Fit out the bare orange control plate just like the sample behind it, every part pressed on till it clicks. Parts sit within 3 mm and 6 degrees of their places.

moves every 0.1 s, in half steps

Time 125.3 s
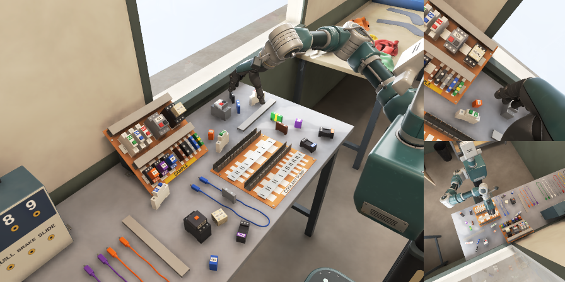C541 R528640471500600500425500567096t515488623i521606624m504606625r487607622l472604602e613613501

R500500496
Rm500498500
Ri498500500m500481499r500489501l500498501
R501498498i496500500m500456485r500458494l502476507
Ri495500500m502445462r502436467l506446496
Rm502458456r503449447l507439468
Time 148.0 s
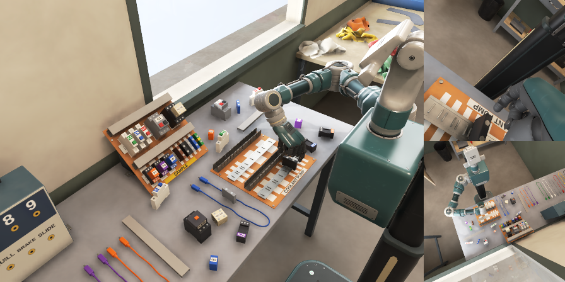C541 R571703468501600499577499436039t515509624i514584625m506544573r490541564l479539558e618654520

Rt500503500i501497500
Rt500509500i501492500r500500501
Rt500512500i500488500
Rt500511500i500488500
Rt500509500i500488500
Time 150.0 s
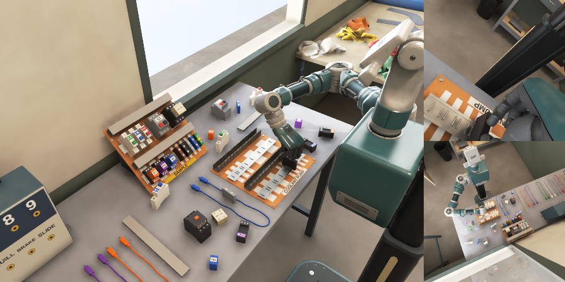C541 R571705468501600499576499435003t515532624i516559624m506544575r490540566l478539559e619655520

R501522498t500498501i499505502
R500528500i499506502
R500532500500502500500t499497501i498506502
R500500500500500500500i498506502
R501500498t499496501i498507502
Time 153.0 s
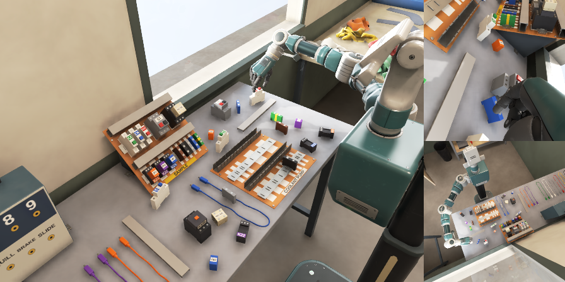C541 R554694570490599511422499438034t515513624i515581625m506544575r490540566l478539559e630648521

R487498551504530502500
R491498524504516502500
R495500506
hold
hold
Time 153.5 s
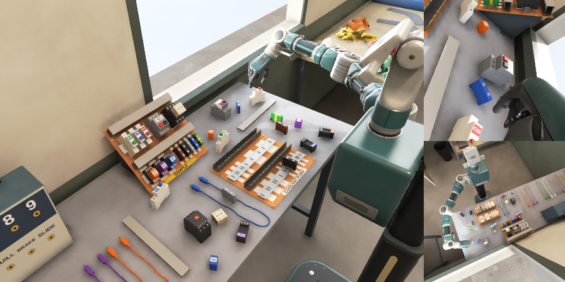C541 R553694576490599514416499446034t515513624i515581625m506544575r490540566l478539559e625648521

hold
R500498496
hold
R502500496
R505506498501500498500
R509516500
R512528503501498498500
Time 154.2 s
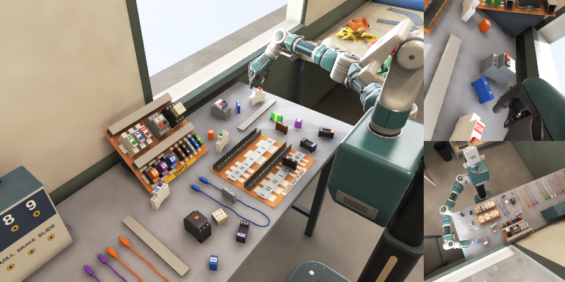C541 R554696577491599514416500446034t515513624i515581625m506544575r490540566l478539559e625648521

R512534503
R507534499e492510498
R504526497
R502514496
R500506496
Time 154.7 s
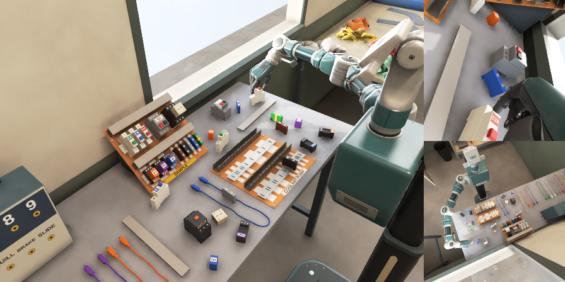C541 R555704578491599514416500446034t515513624i515581625m506544575r490540566l478539559e625651521

hold
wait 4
R501498494
hold
R503498495
hold
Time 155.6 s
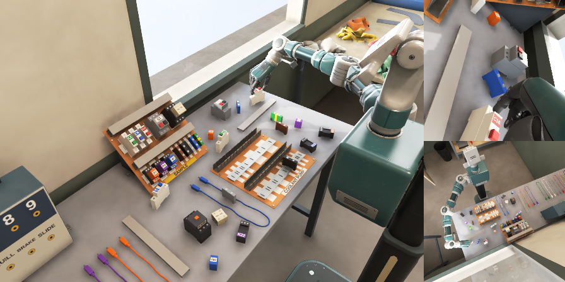C541 R555704577491599514416500445034t515513624i515581625m506544575r490540566l478539559e625651521

hold
Rt500506500i500495500
R500500496
Ri500495500
Rt500504500i500501500
Ri500501500
Rt500499500i500499500
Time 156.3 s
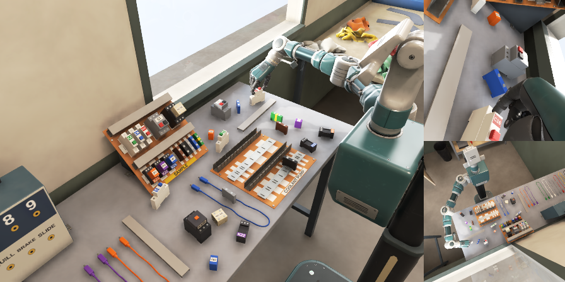C541 R555704577491599514416500445026t515519624i515578625m506544575r490540566l478539559e625651521

Rt501505500i501492500m500500499r500500499
R500496496t501511498i502486498m501500497r500500497l501501498
R502484496t501516497i502483497l501501497
R502472496m500500497r500500497
R500464496t501517497i501483497m500500497r500500497l501500498
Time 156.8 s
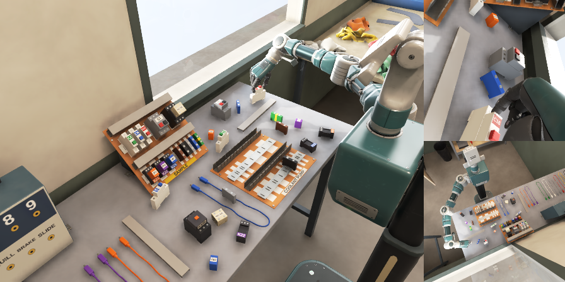C541 R555701578491599514416500446024t515520624i516575625m506544571r490540562l479540556e625650521

R500468496m500500497r500500497l500500498
R500480496m500500497r500500497l500500498
R502490496t501517496m500500497r500500497l500500498
hold
Rm500500497r500501498l500501498
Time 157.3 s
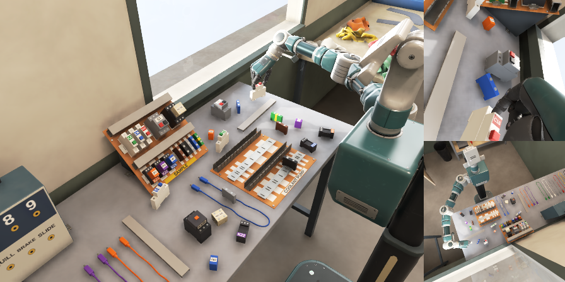C541 R555698578491599514416500445024t515520624i515575625m506544567r490540559l479540553e626648521

hold
R500492496m500500497r500501498l500501498
R500484496e494484499
R500472496e491472500
R501462494m500501499r499502499l500501499e494462499
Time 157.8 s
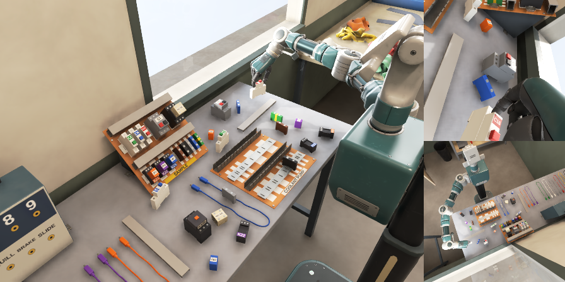C541 R555694578491599514416500446024t515520624i515575625m506544563r490541556l478541551e626645521

R501454494e494458499
R502446496e491454500
R502448496e491458500
R500452496e491458500
R500458496e492464498
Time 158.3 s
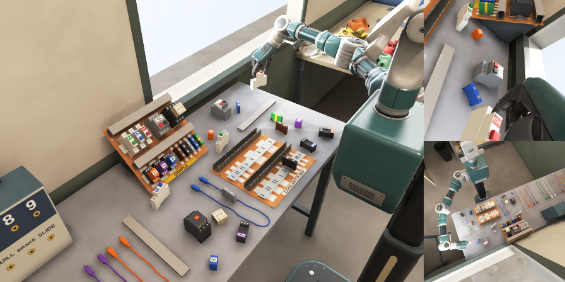C541 R555682577491599514416501445024t515520624i515575625m506545563r490543556l478542551e626633521

R502460496e492464498
R501458494e492460498
R502452496e492454498
R502450496e491454500
R500456496e492460498
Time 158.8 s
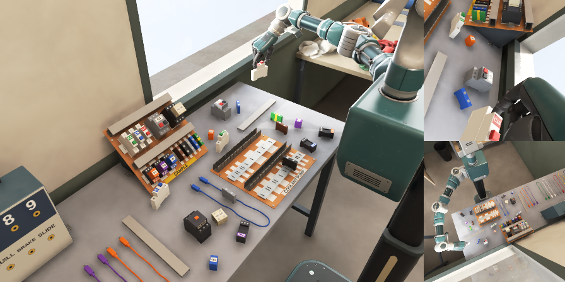C541 R555670577491599514416501445024t515520624i515575625m506545563r490543556l478542551e626622521

R500460496e492464498
R500460496e492464498
R501460494e492464498
R501456494e492460498
R503452495e491454500
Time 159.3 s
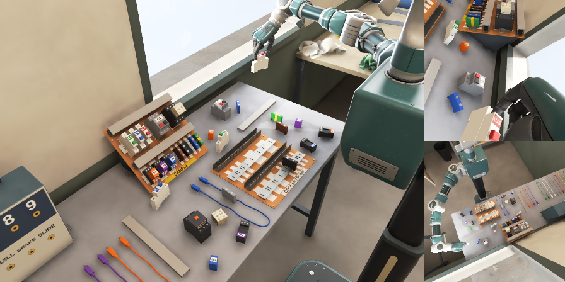C541 R555660577491599514416500445024t515520624i515575625m506545563r490543556l478542551e626612521

R502450496e492454498
R502454496e491458500
R500462496e489464499
R500462496e489464499
R501456494e491460500
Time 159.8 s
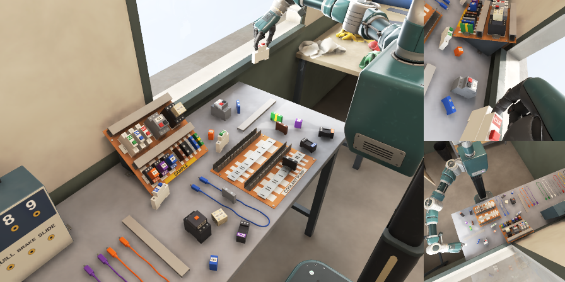C541 R555649578491599514416500446024t515520624i515575625m506545563r490543556l478542551e626601521

R501454494e492458498
R501460494e491458500
R500470496e490466498
R502480496e489480499
hold
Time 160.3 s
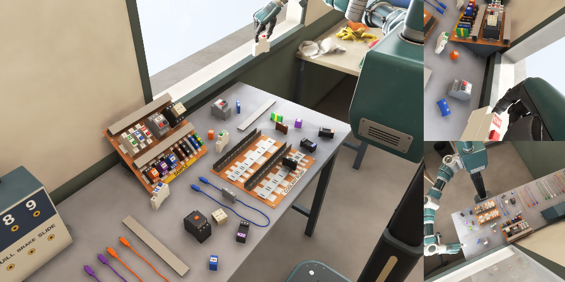C541 R555642578491599514416500446024t515520624i515575625m506545563r490543556l478542551e626592521

hold
hold
hold
hold
R498496486500504500500
R495496473500508500500
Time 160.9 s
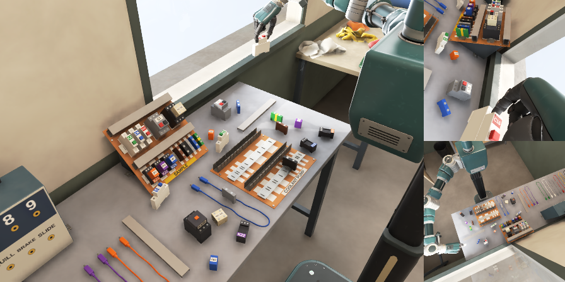C541 R555642577491599514416500446024t515520624i515575625m506545563r490543556l478542551e627592521

R491496449501516498500
R485496424500524500500
R478496401502532501500
R474496383502538501500
R468498372499540502500e555482491
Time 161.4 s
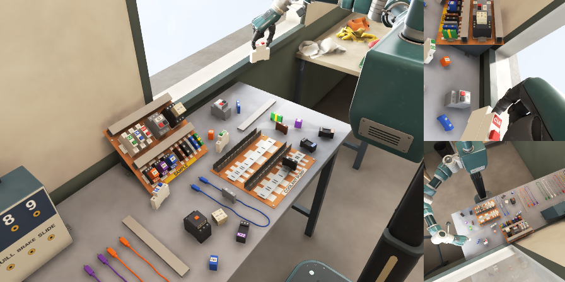C541 R551642558496598517405502468024t515520624i515575625m506545563r490543556l478542551e646591520

R467498369497542501500e537480493
R467498369497542501500
R469498370499542502500t500517496
R469512370499544502500
R470532373498544499500
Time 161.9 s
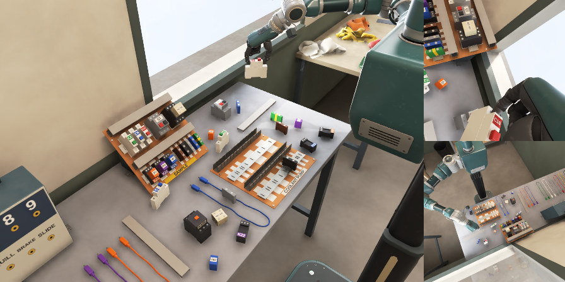C541 R543642525502598518400501505024t515520624i515575625m506545563r490543556l478542551e648589519

R468562372498544499500
R469586374500544500500
R469600374500544500500
R469602374499544502500
R470602377499542502500e375590465
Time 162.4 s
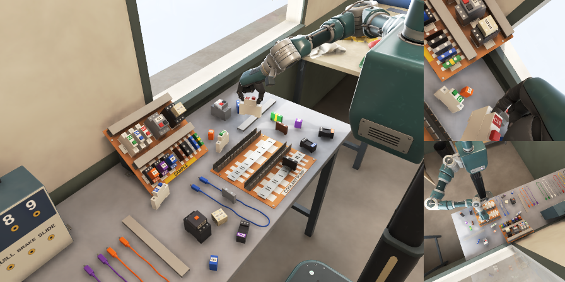C541 R535664492509598515409501542024t514520624i515575625m506545563r490543556l478542551e623604519

R472602382500540500500e380592450
R478602403502534501500e404590441
R485602429502524501500e436580443
R493594459500514500500e468560456
R498582481500506500500e490542471
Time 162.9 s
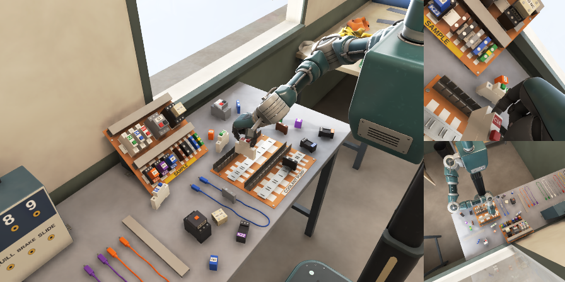C541 R530691470512598513423501564024t514520624i515575625m506545563r490543556l478542551e601626506

R499560493e500528482
R499534497e500514491
R499514497
hold
hold
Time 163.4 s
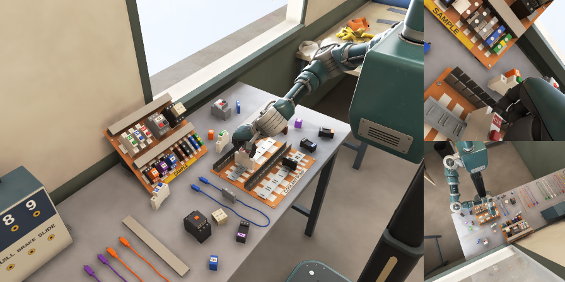C541 R530700470512598513424500565024t514520624i515575625m506545563r490543556l478542551e601630503

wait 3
R500498500
hold
Rt502516497i502482496
hold
hold
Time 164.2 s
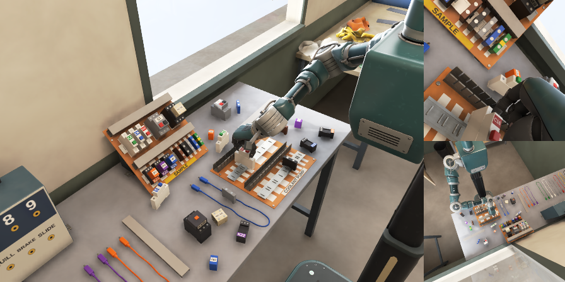C541 R530700470512598513424500565024t515520624i515575625m506545563r490543556l478542551e601630503

R500500496500502500500t501518496
R499502493502504501500
R500504491502504501500
R501506494
R502510496
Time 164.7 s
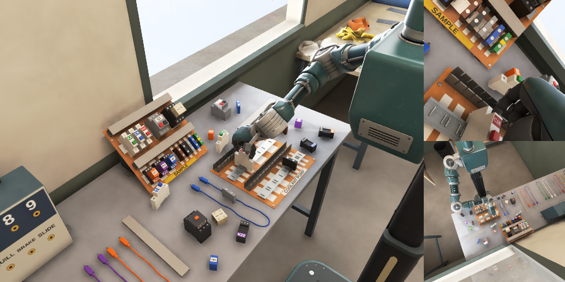C541 R530701469512598513425500566024t515520624i515574625m506545563r490543556l478542551e601631502

R501510498
R501510498
R504510497
R504514497
R505518498
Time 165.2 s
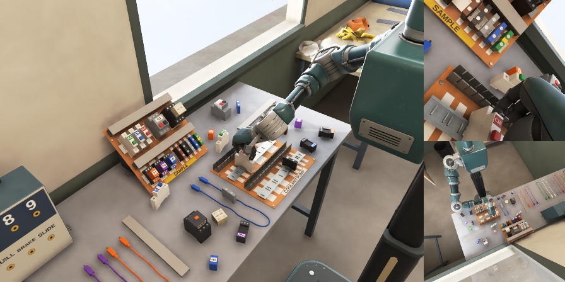C541 R530703469511598514425499567024t514520624i514574625m506545563r490543556l478542551e601632502

R505522498501500498500
R507526499
R507528499
R508530497
R510532498
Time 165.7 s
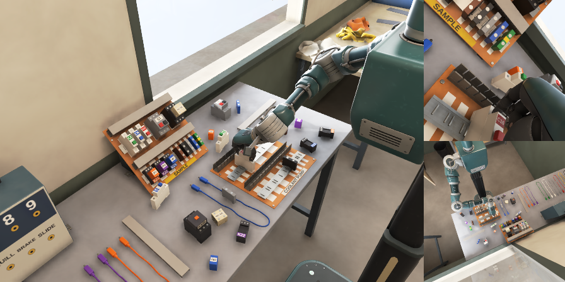C541 R530704469511598514425499567024t512520624i514574625m506545563r490543556l478542551e601633501

R510536498
R509538500
R497500501500500500500
hold
hold
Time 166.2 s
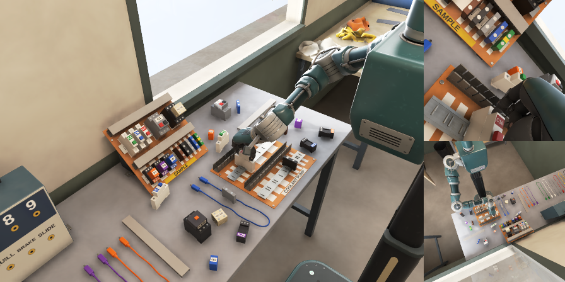C541 R529704470511598514426499567025t512519624i515573625m506545563r490543556l478542551e601633501

hold
R500504496
hold
Rt503515498i502488498
Rt501505500i501496500
R499502497t500499500i500501500
Rt500499500i500501500
R501498498t500498500i500502500
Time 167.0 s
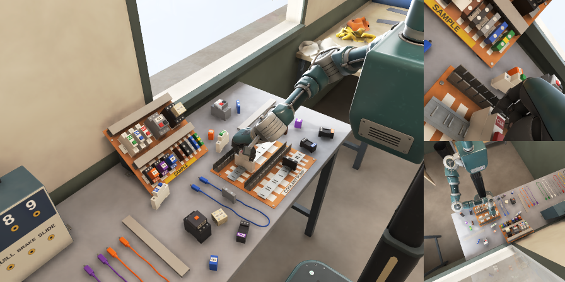C541 R529704469511598514425499567028t512517624i515575625m506545563r490543556l478542551e601633501

R502486496t501498500i500502500
R501470498t501495500i500505500m500500502r500499502l500499501
R500452509500502500500t502492500i500509500m500499506r500497503l501497503e502474519
R501442529500508500500r500498506l500499504e508466526
R501456563497516501500m500500506r500499504l501499503e526468530
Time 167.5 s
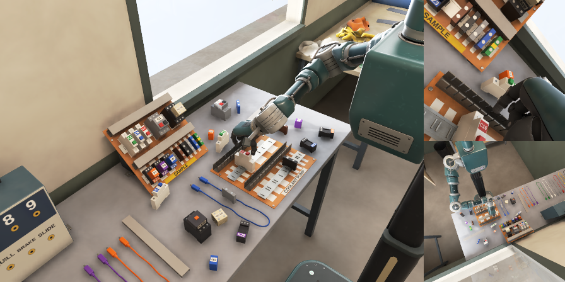C541 R529695472511598514427499568039t514509624i515583625m506544568r490540559l478539553e602629504

R502478594496524503500t501499500m500500506r500500503l501500505e539474530
R504494617496528505500r500500502e544476528
R502498625495530506500m500500503r500500502l500500504e543476525
R502498627497532507500r500500502l500500502e537480520
R502498627497532505500i500501500m500500501r500500502e528482516
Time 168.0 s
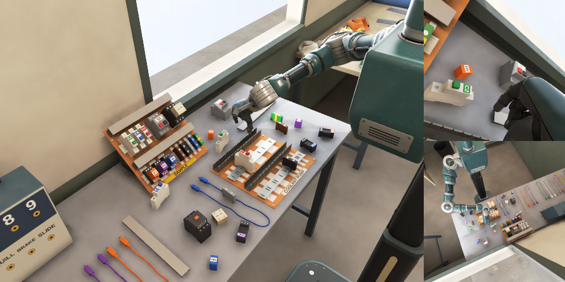C541 R530693502509599507446499584041t515508624i515585625m506544574r490540564l478539559e612622511

R504500626497532505500r500500502e521484512
R503498628497530505500r500500502
R504498626497530505500
R504498626499532506500
R505508624498532508500
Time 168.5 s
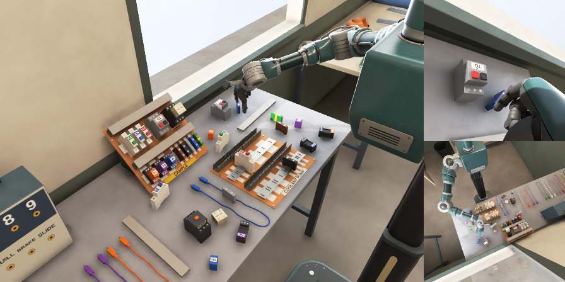C541 R531693536506600501472500596041t515508624i515585625m506544574r490540566l478539559e615619513

R502520621498530508500e472500493
R503540606499526506500
R502550585503522504500
R505546551503514504500
R502526523
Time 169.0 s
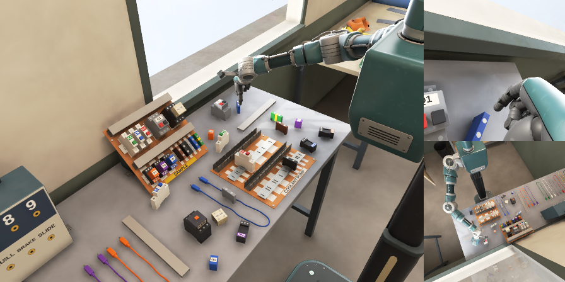C541 R532703561501600499494501600041t515508624i515585625m506544574r490540566l478539559e606622509

R502510505502502501500
hold
hold
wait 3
R500498496
hold
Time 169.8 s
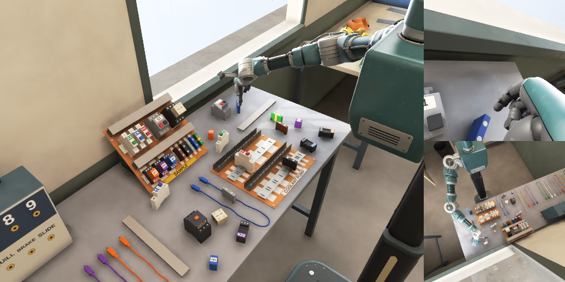C541 R532704562501600500495500600041t515508624i515585625m506544574r490540566l478539559e605623509

hold
R499502497
R499508497
R501516498
R501522498
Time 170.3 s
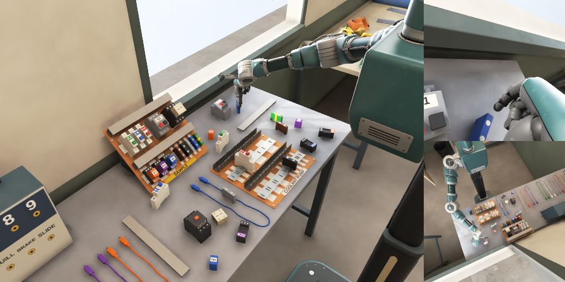C541 R532707562501600500495500600041t515508624i515585625m506544574r490540566l478539559e604624508

R500524496
R502520496
R501512498
R499506497
hold
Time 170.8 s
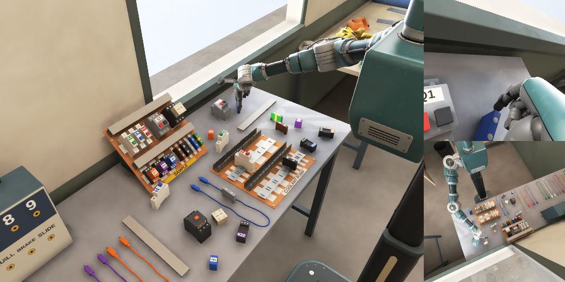C541 R531711562501600500495500600041t515508624i515585625m506544574r490540566l478539559e602626505

R502498496
hold
hold
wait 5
Rt500505500i500494500
hold
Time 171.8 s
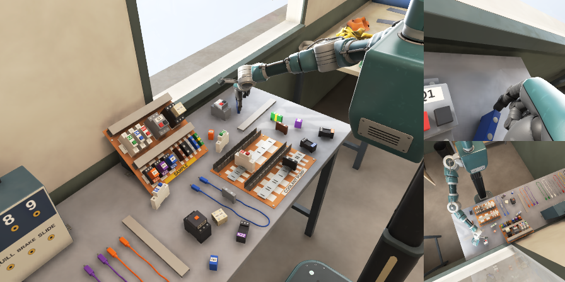C541 R531711562501600500495500600037t515510624i515582625m506544574r490540566l478539559e602626506

R502500496t500505500
Rt500504500i500495500
Rt500499500i500495500
R501498498t501503500i501496500
Rt501510499i501491499m500500497r500501498l501500498
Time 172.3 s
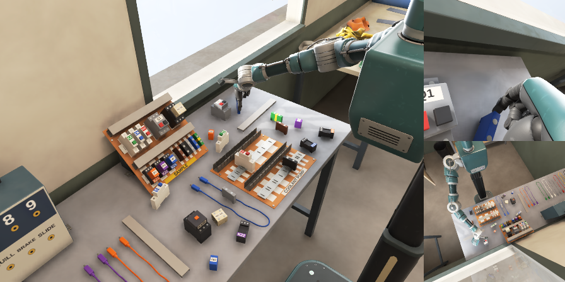C541 R532711563501600500495500600034t515512624i515578625m506544574r490540566l478539559e602626505

R500496496t501517498i502487498r500500497
R500490496t501517498i502486498m500500497l501500497
R502478496t501518498i502484498m500500497r500500497
R503460499t501517498m500500497r500500497l500500498
R501448498m500500497l500500498
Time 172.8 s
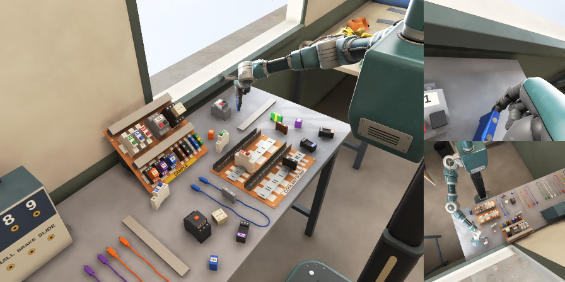C541 R532706562501600500495500600031t515515624i516578626m506544569r490540561l479539555e604625507

R501456498i501483497m500500497r500500497l500500498e508478515
R500472496
R500486496m500500497r500501497l500501498
hold
Rm500500497r500501498l500501498
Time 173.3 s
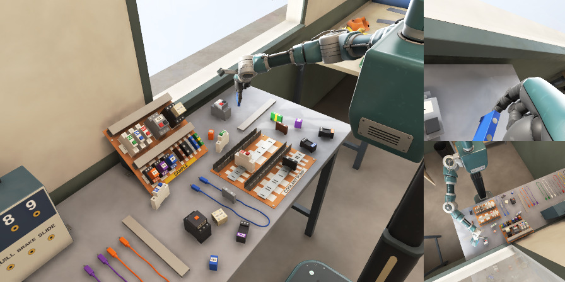C541 R532701562501600500495500600031t515514624i515578625m506544565r490541558l478541552e606621510

hold
B499499500
Rm500501499r500501499l500501499 B493493500
B482483500
B472472500
Rr499501499 B467467500
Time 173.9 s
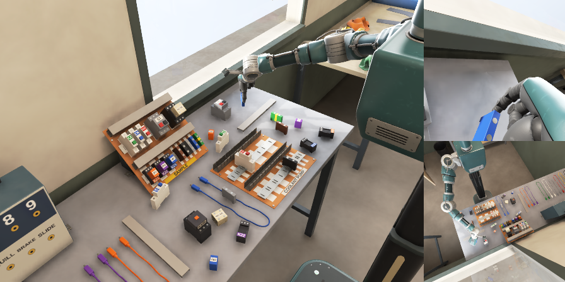C541 R539701562501600500494500600032t515514624i515578625m506545563r490542556l478542551e615621510

B470470500
B479480500
R489502495
hold
hold
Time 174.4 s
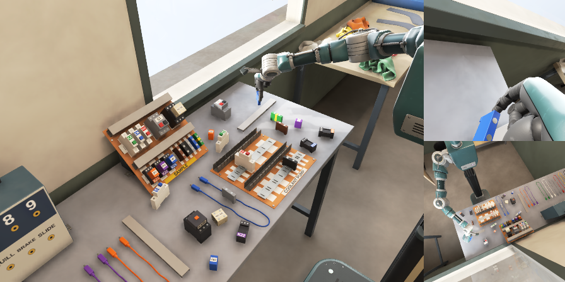C541 R553701563501600500494500600032t515514624i515578625m506545563r490542556l478542551e627622510

hold
R511496501500502500500
hold
hold
hold
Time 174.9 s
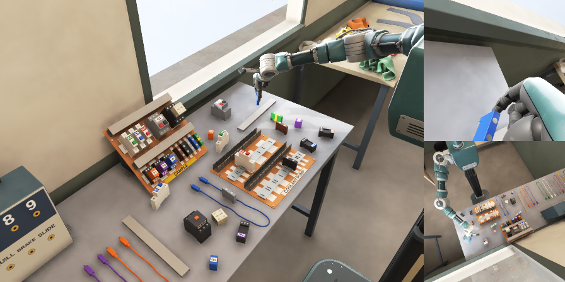C541 R553701564501600500495500600032t515514624i515578625m506545563r490542556l478542551e627621511

hold
hold
R503486488500498500500
R509474476500494500500
R518462449500486500500
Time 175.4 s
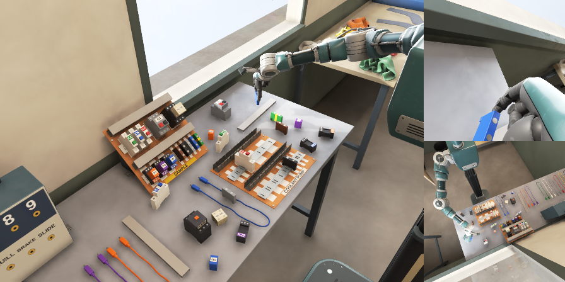C541 R553698561501600500493500600032t515514624i515578625m506545563r490542556l478542551e629620512

R527462420500478500500
R532474396500472500500
R535488384500470500500e570492511
R536500378500468500500e561494507
R538502378498468499500e554496503
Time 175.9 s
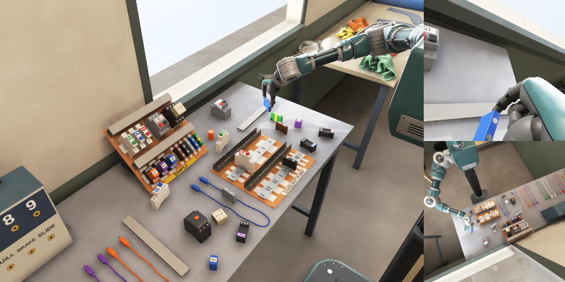C541 R561693536501600501470499595032t515514624i515578625m506545563r490542556l478542551e648618516

R539502377498468499500e549500499
R538500378498468499500e543502498
R538500378500466500500e535504497
R538500378500466500500e529506494
R537500380498468499500e523508493
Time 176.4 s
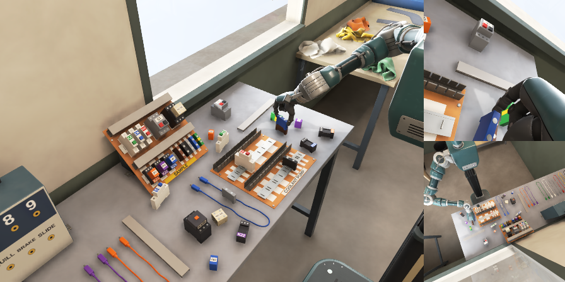C541 R571693505500600501443499582032t515514624i515578625m506545563r490542556l478542551e658619515

R536506382498468499500e517512493
R535520390500470500500
R529538403500474500500
R521554428498482499500
R513560455498488499500
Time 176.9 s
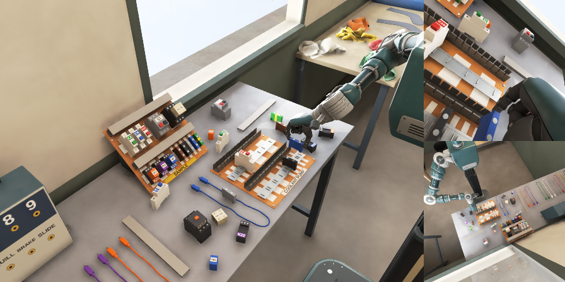C541 R579700479500600500425500566032t515514624i515578625m506545563r490542556l478542551e660626511

R508546479
R503526493
R499508497
hold
hold
